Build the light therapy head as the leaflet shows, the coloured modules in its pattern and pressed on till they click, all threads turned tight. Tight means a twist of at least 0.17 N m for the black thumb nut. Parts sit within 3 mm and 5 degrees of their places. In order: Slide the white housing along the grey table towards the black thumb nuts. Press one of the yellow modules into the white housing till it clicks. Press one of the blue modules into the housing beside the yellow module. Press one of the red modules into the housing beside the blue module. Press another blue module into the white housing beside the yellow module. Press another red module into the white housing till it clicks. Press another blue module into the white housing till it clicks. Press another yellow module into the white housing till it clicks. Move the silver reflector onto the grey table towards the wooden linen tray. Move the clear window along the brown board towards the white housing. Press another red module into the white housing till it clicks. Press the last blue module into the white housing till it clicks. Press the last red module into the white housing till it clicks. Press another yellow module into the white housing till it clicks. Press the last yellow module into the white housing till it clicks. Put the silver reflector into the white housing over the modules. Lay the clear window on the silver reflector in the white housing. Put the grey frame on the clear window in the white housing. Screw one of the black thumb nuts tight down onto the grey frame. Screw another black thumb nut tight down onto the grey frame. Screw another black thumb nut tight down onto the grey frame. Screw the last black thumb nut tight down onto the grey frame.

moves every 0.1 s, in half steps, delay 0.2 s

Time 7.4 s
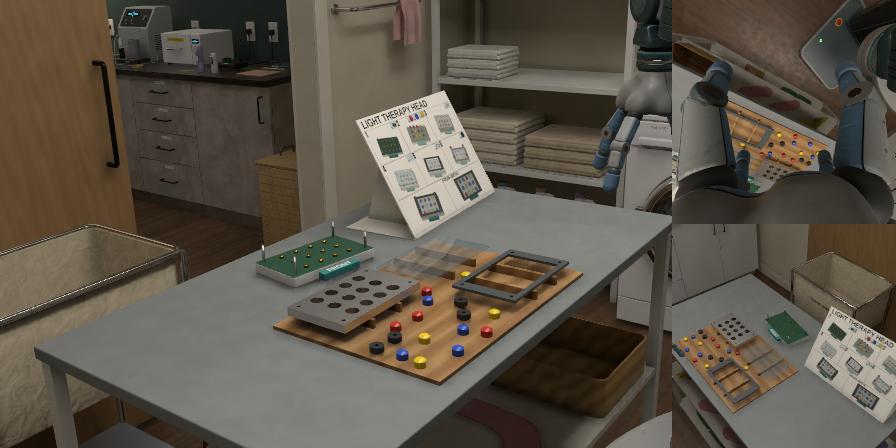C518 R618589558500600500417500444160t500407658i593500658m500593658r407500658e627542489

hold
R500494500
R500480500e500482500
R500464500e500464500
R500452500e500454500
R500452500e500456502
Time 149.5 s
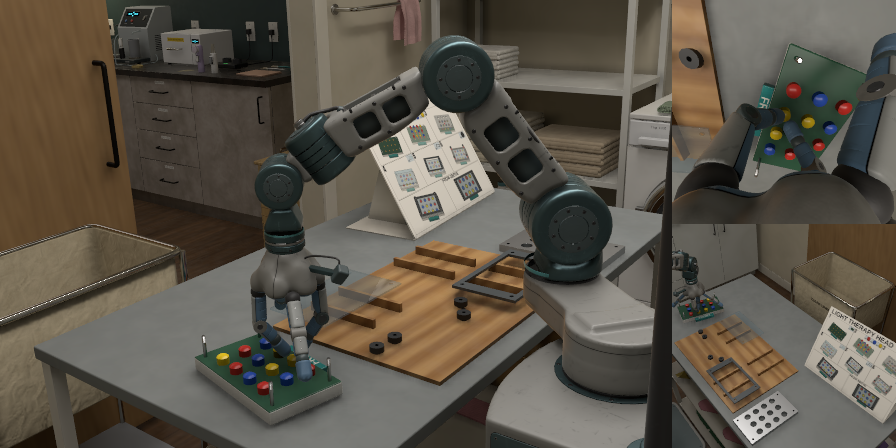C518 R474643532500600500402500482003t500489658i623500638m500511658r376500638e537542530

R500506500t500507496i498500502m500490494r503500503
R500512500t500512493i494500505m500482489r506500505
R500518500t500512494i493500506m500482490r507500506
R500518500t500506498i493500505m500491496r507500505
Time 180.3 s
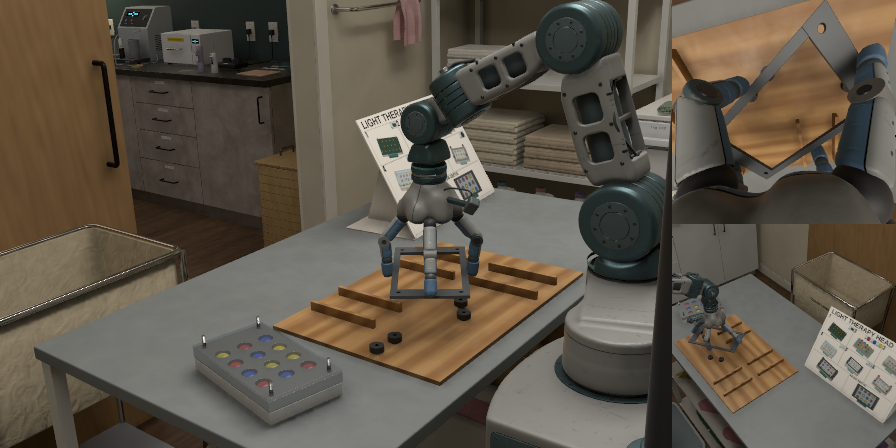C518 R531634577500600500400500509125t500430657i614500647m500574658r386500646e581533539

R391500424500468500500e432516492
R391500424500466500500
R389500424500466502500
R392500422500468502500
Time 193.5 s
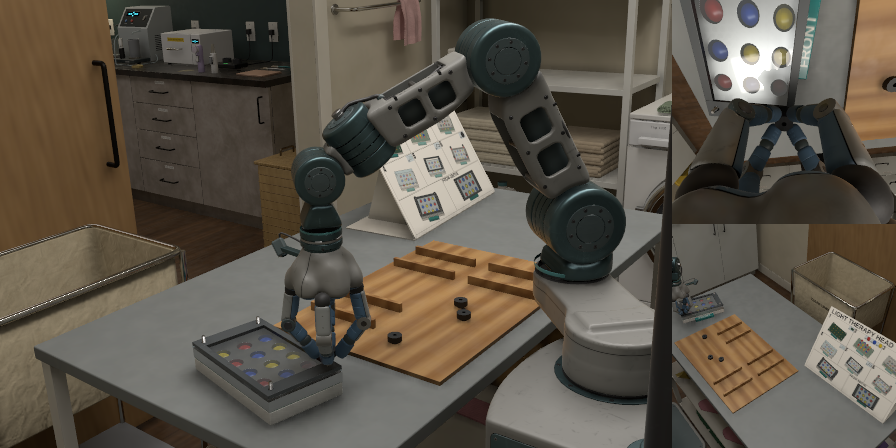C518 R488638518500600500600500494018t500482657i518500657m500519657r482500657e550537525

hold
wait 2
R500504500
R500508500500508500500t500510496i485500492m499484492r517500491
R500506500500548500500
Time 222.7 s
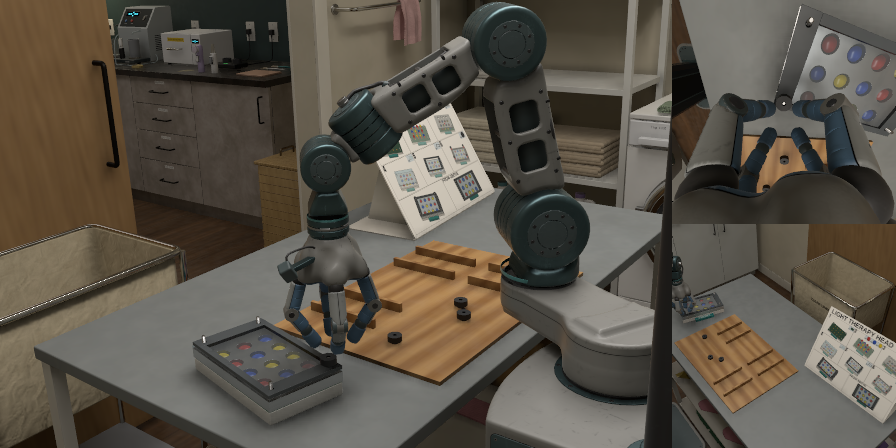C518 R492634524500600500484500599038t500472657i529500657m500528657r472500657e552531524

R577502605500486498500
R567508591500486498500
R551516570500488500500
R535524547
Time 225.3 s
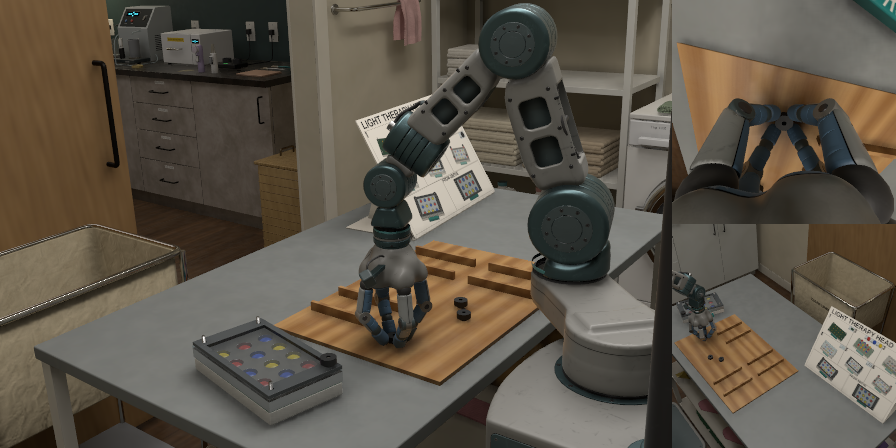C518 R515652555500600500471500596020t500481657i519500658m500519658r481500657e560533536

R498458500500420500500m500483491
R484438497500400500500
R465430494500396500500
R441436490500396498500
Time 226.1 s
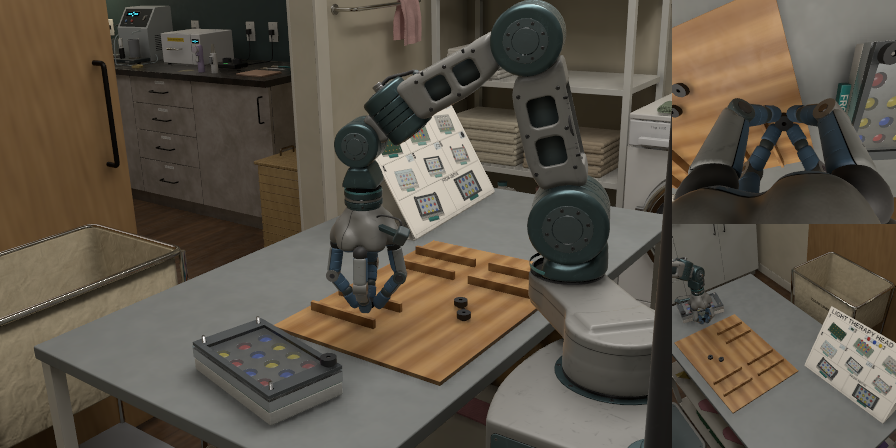C518 R502634553500600500401500512018t500482657i518500657m500518657r482500657e563532533

R409486484500396500500
R407492484500396500500e430526504
R407496484500396502500
R409500484500396502500
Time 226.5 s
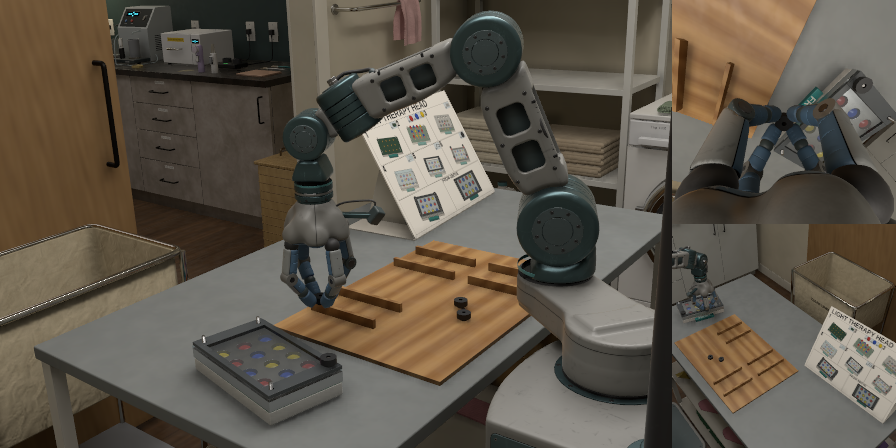C518 R483630550500600500420500440018t500482657i518500657m500518657r482500657e549535534

R407500484502396502500
R407500484502396502500
R409500484502398502500
R409502486500398502500
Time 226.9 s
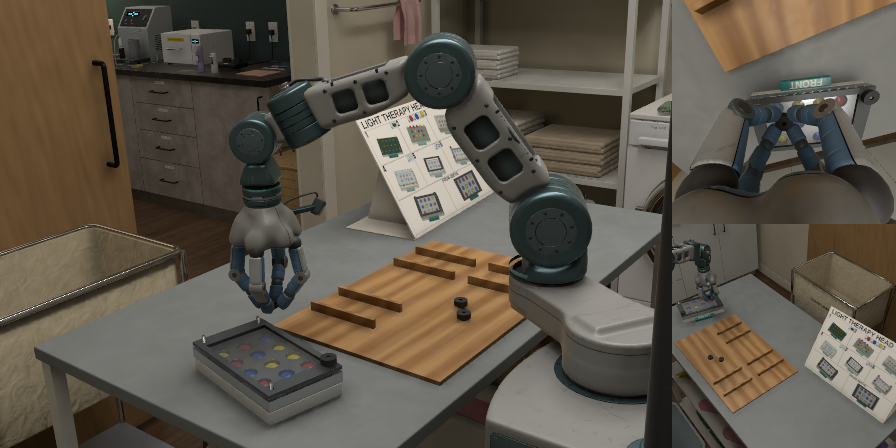C518 R464630547501600500483500401018t500482657i518500657m500518657r482500657e533541534

R409504484500396502500
R421512486502396502500
R439522489502402502500
R465528494502438502500
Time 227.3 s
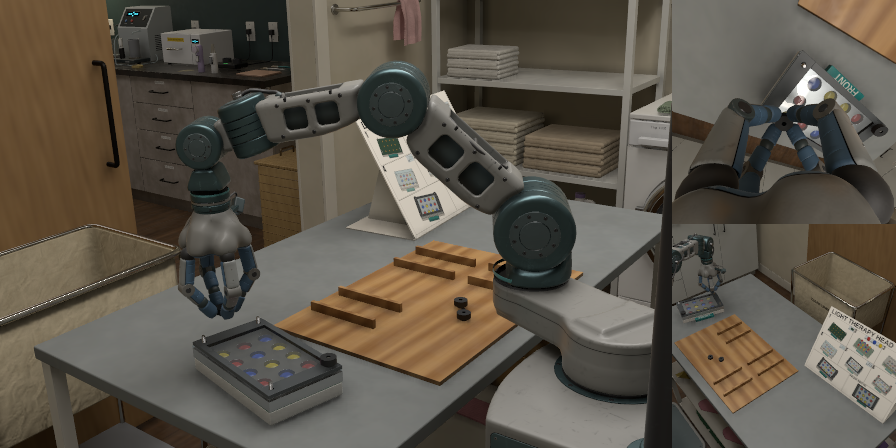C518 R445630543501600499555499417018t500482657i518500657m500518657r482500657e516550532

R486528500
R500516502500498502500
R502506500
hold
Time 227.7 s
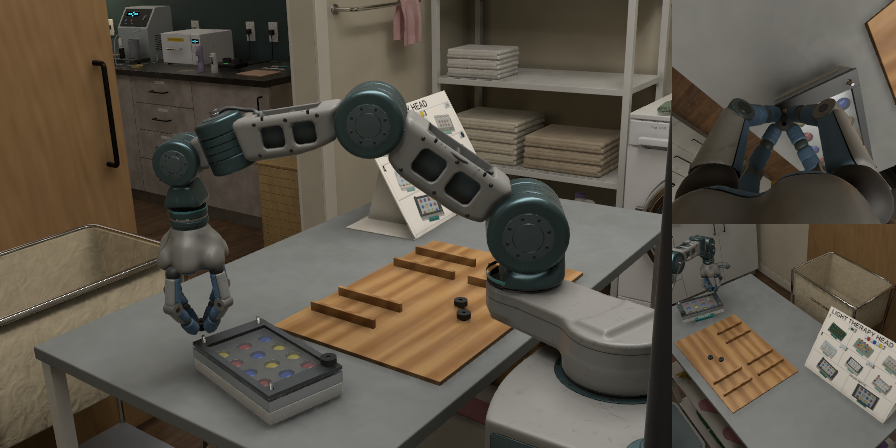C518 R438636542500600500582500442018t500482657i518500657m500518657r482500657e508557531

hold
hold
R502504502500468500500
R502508502500442500500e501510504
R500508502500454500500e501512504
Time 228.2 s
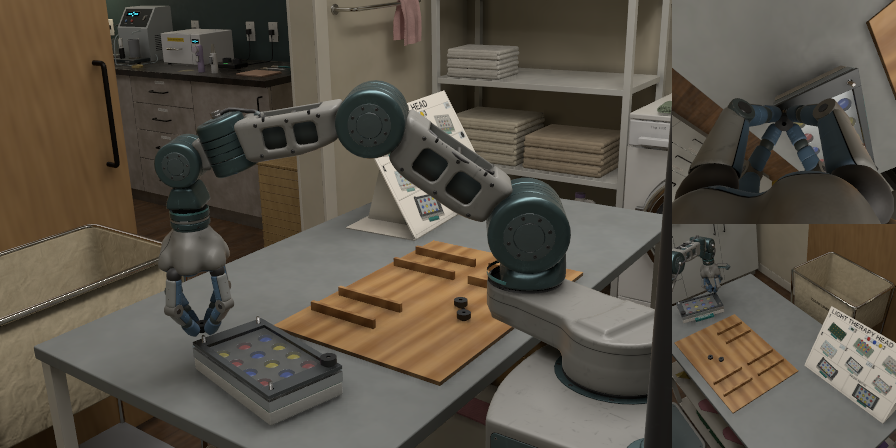C518 R438636542500600500582500442018t500482657i518500657m500518657r482500657e508557531

R500508500
R500508500
R500508500
R500506500
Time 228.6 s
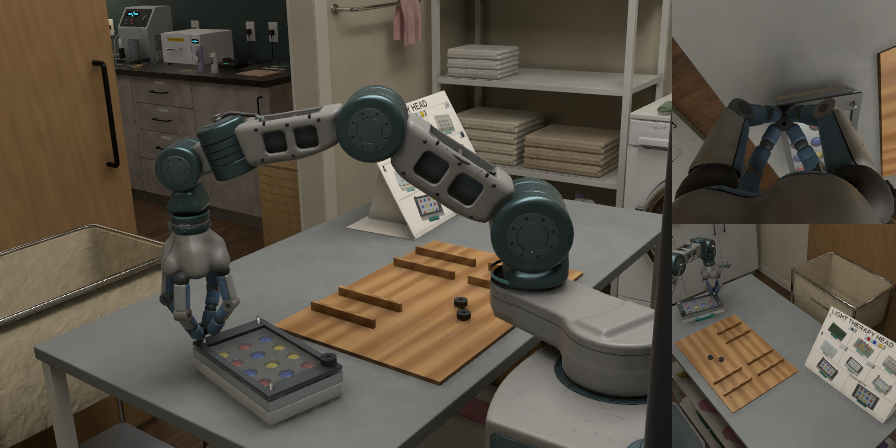C518 R439638543500600500595500468018t500482657i518500657m500518657r482500657e508558532

hold
hold
hold
R500504500t500509496i484500492r516500492
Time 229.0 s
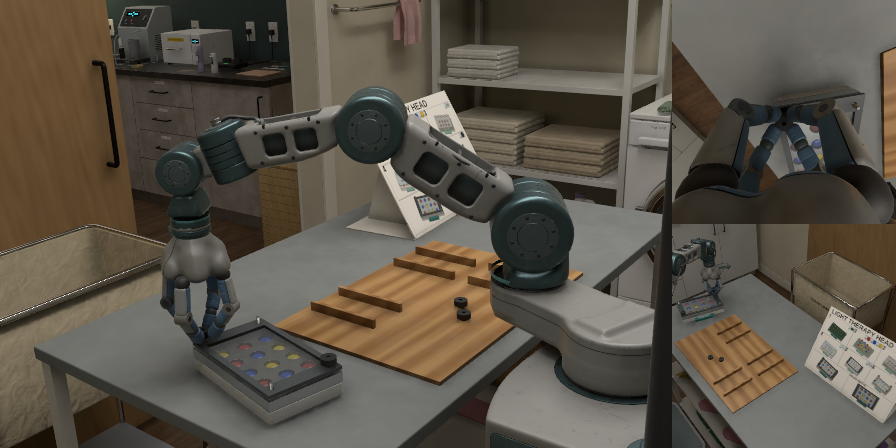C518 R439639543500600500595500467018t500482657i518500657m500518657r482500657e508559532

R500508500500508500500
R500506500500548500500t500508496i485500492m500484491r515500492
R500500500500594500500r514500493
R500498500500618500500i486500493m500485492
R500498500500624500500
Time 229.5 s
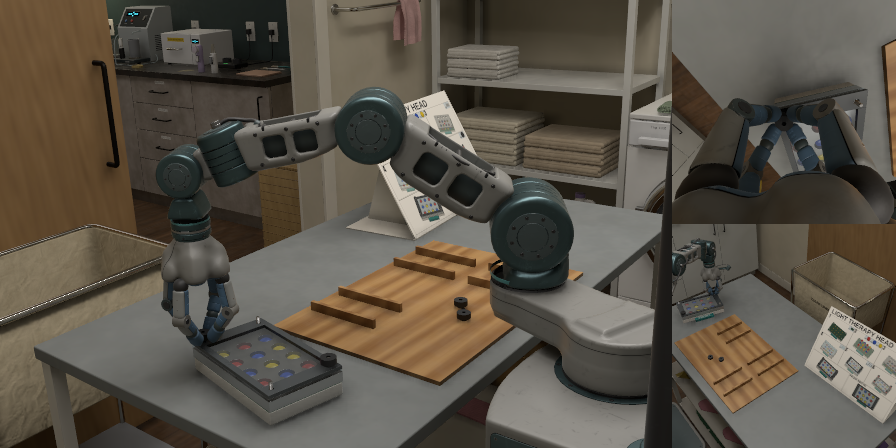C518 R438640543500600500589500455018t500482657i518500657m500518657r482500657e508559532

R500498500500624500500
R500498500500624500500e498496498
R500498500500622500500
R500498500500622500500
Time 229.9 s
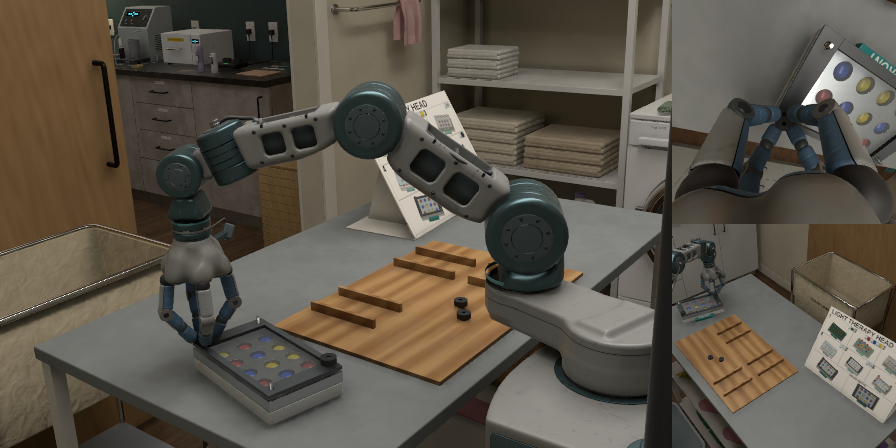C518 R438640542500600500522500402018t500481657i518500657m500518657r482500657e508557531

R500498500500624498500
R500498500500624500500
R500498500500624500500
R500498500500622500500
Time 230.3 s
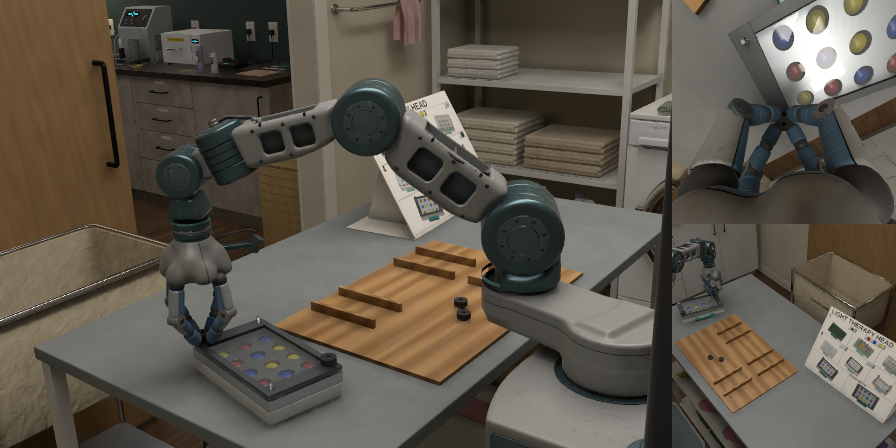C518 R438640543500600500438500422018t500481657i518500657m500518657r482500657e507555530

R500498500498622500500e498498500
R500498500500624500500
R500498500500624500500
R500498500500624500500
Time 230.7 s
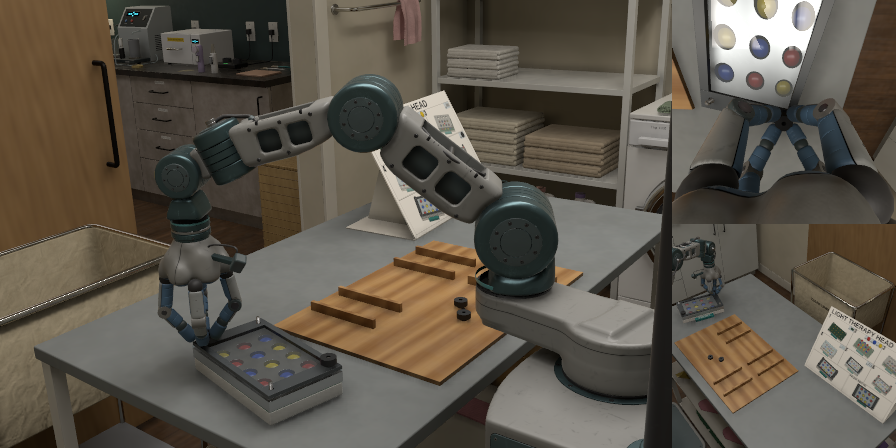C518 R438640543500600500400500500018t500481657i518500657m500518657r482500657e506554529

R500498500500622500500
R500498500500622500500
R500498500500624500500
R500498500500624500500e500496498
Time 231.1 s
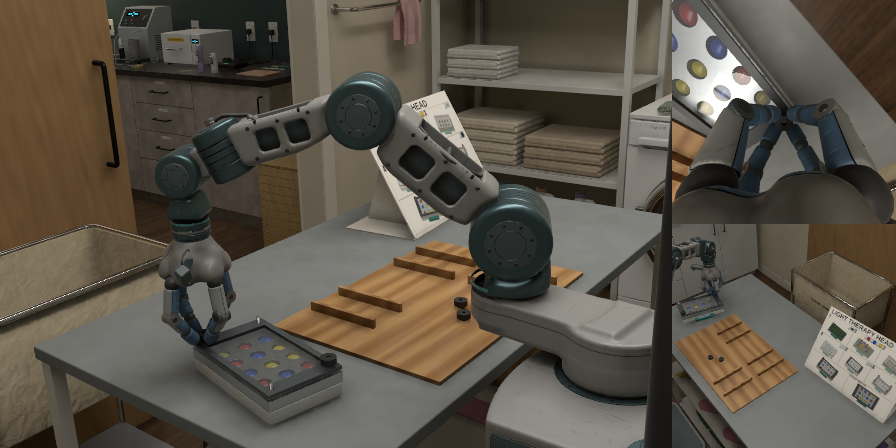C518 R438640543500600500438500578018t500481657i519500657m500518657r482500657e505553527

R500498500500622500500
R500498500500622500500
R500498500500624500500
R500498500502624500500
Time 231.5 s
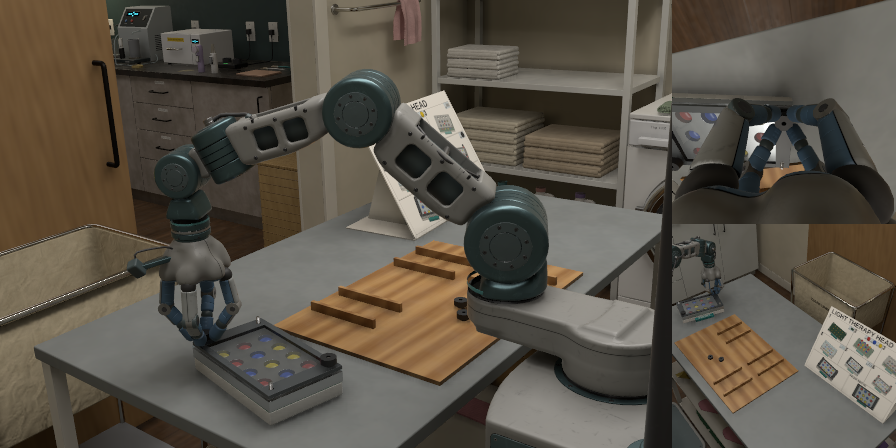C518 R439640543500600500522500598018t500481657i518500657m500518657r482500657e505552526

R500498500502624500500
R500498500500616500500t500506498i490500495m500489495r511500495
R500498500500584500500t500502499i496500498m500496498r504500498
R500498500500538500500t500499500i501500500m500501500r499500500
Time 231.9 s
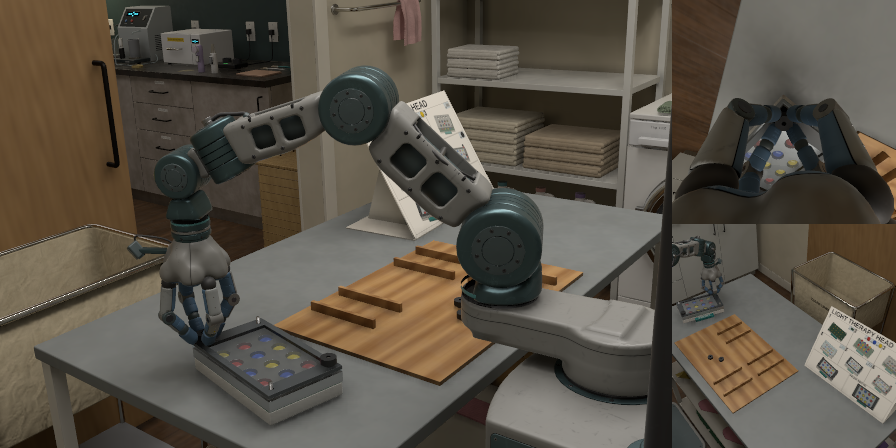C518 R439640543500600500590500543018t500481657i518500657m500518657r482500657e504550524

R500500500500470500500t500497500i503500500m500503500r497500500
R500500500500412500500t500496500i504500500m500504500r496500500
R502500500500382500500e508506514
R502500500500376500500
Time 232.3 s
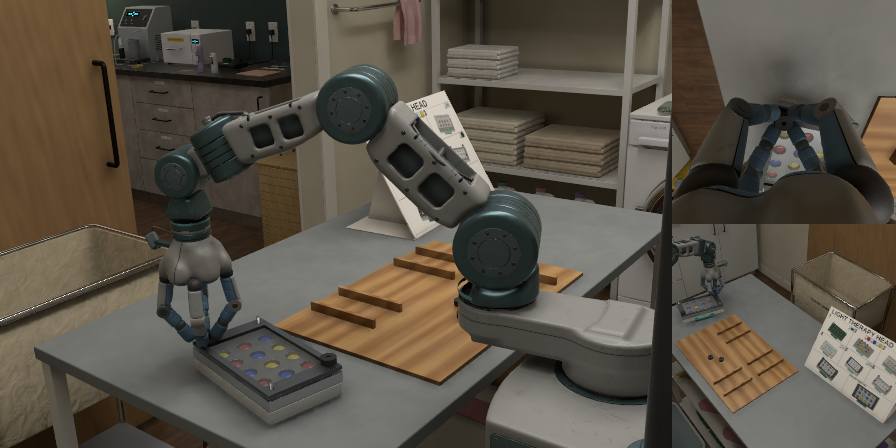C518 R438640543500600500599500516022t500480657i521500657m500521657r480500657e503550523

R502500502500376500500t500499500i502500500m500502500r498500500
R500500500500376500500t500499500r498500500
R500500500500378500500t500499500
R500500500500378500500t500499500i501500500m500501500
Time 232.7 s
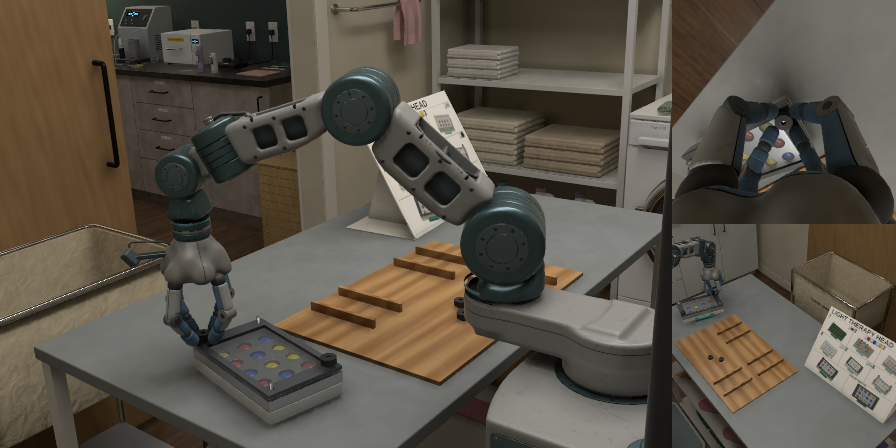C518 R439640543500600500551500586028t500476657i524500657m500524657r477500657e504551526

R500500500500376500500
R500500500498376500500
R500500500498378500500
R500500502500378500500e506512511
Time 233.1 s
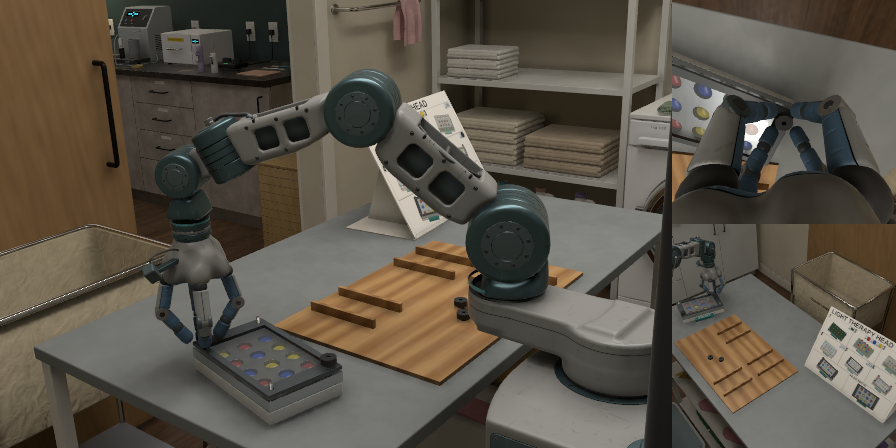C518 R439640543500600500464500593031t500475657i525500657m500525657r475500657e505552527

R500500500500376500500
R502500500500376500500t500499500
R500500500500378500500
R500500500500378500500
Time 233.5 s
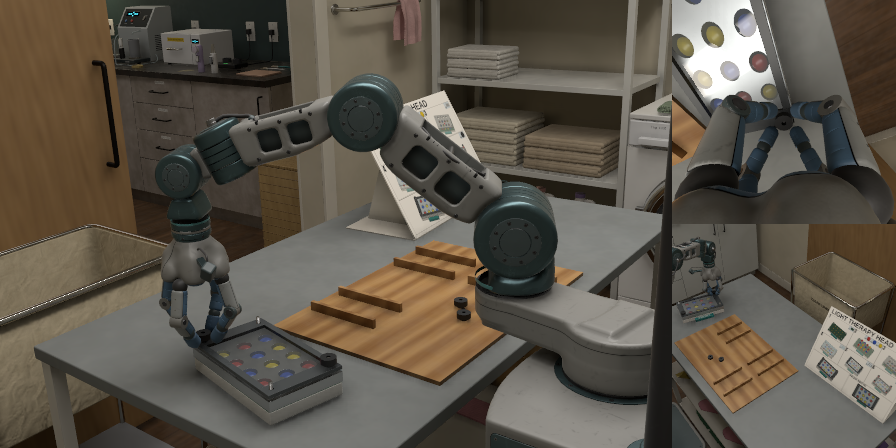C518 R439640543500600500405500530031t500475657i525500657m500525657r475500657e506554529

R500500500500378500500
R500500500500378500500
R500500500500376500500
R500498500500376500500
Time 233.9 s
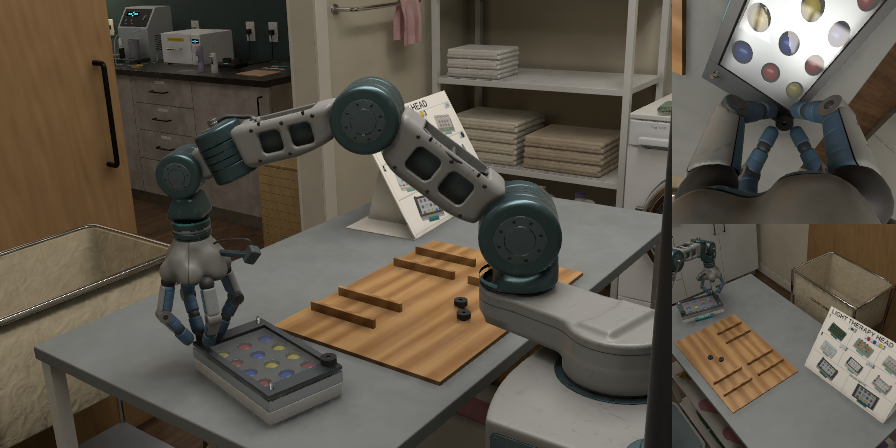C518 R439640543500600500417500444032t500474657i525500657m500525657r475500657e507555530

R500498500500378500500e505512505
R500500498500378500500
R500500500500376500500
R498500500500376502500
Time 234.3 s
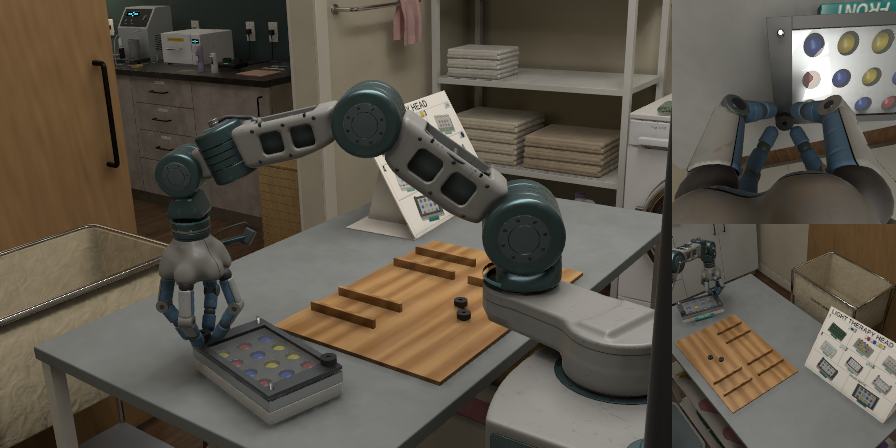C518 R439640543500600500492500400032t500474657i525500657m500525657r475500657e507557531

R500500500500378502500
R502500502500384500500t500504500i496500500m500495500r505500500
R500500500500416500500
R500500498500454500500t500504500i496500500m500495500r505500500
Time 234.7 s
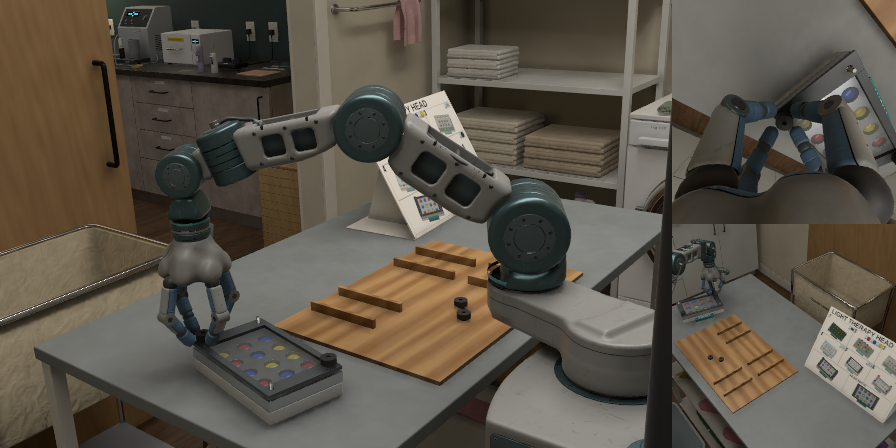C518 R438640543500600500573500432032t500474657i525500657m500525657r475500657e508558531

R500500500500482500500t500504500i495500500m500495500r505500500
R502500502500494500500t500504500m500499500r501500500
Rt500501500i498500499m500497499r503500499
R500500500t500504497i492500495m500490495r509500495
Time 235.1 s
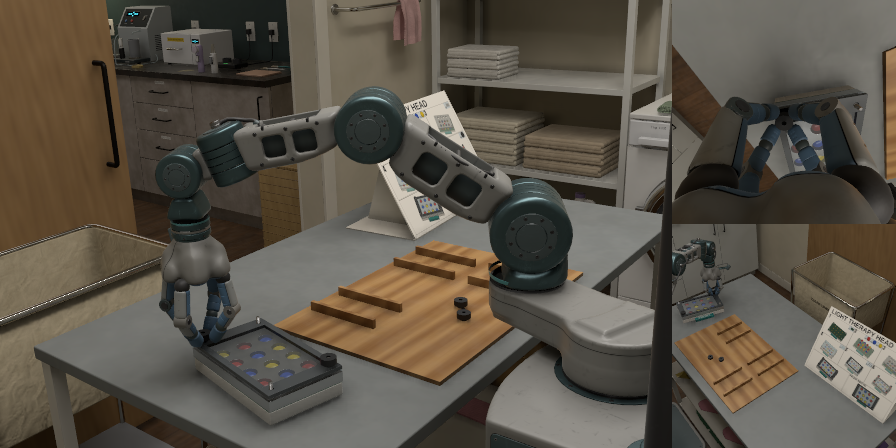C518 R439640542500600500595500468023t500479657i521500658m500521658r479500658e508559531

R500500500t500506497i490500495m500488494r513500494
R500500500500528500500t500506497r512500494
R500498500500576500500r511500495
R500498500500610500500m500489495e502498500
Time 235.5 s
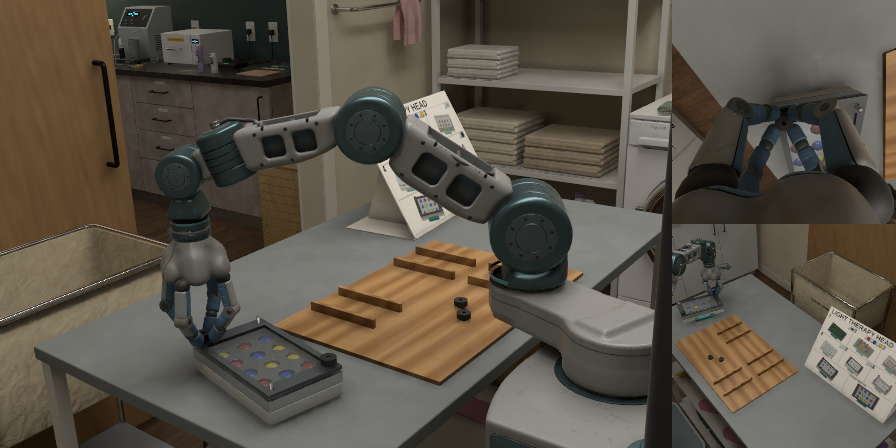C518 R439640542500600500595499468021t500480657i520500657m500520657r480500657e508559531

R500500500502620500500t500507497i489500495m500487494r513500494
R500498500502622500500i487500493m500486493r514500493
R500498500500624500500t500508496i486500493r515500492
R500498502500624500500m500486493
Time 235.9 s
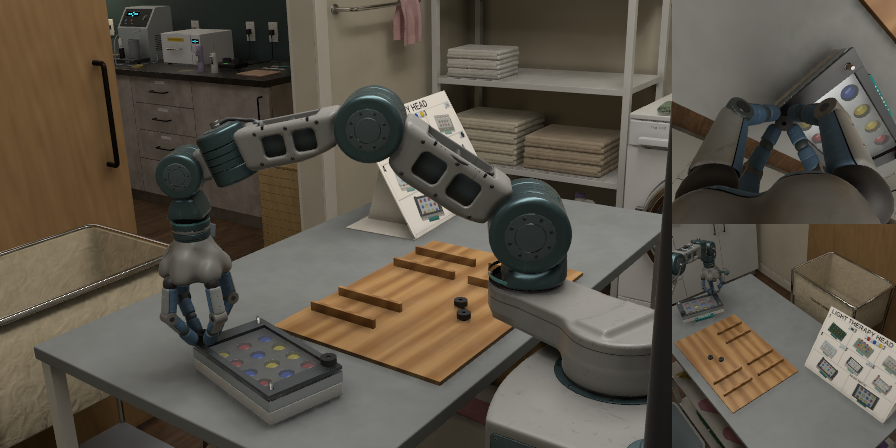C518 R438640542500600500553500415020t500480657i520500657m500519657r481500657e508558531

R500498500500624500500
R500498500500624500500r514500493
R500498500500622500500
R500498500500622500500e498500500
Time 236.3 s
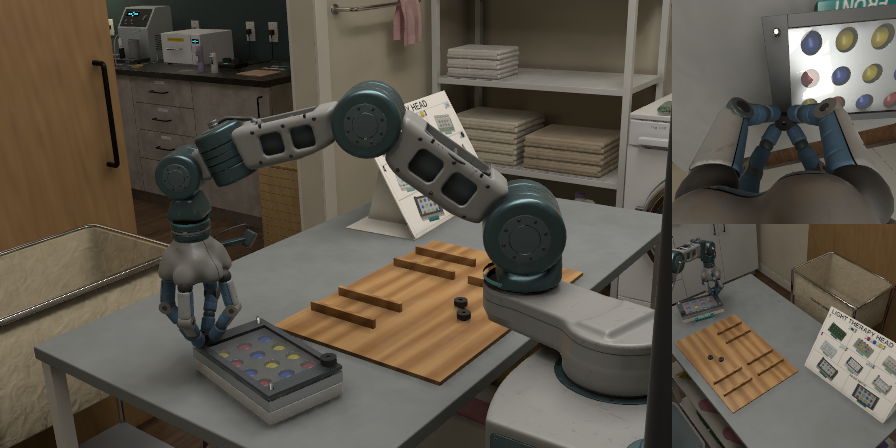C518 R438640543500600500467500406019t500481656i519500657m500519657r481500657e507556530

R500498500500624500500
R500498500500624500500
R500498500500624500500
R500498500500622500500
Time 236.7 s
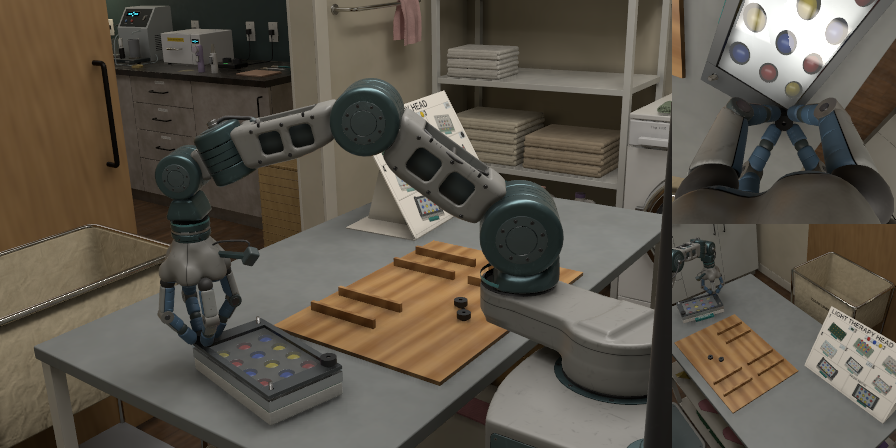C518 R438640543500600500406500467019t500481656i519500657m500519657r481500657e507555530

R500498500500622500500
R500498500500624500500
R500498500500624502500
R500498500500622502500
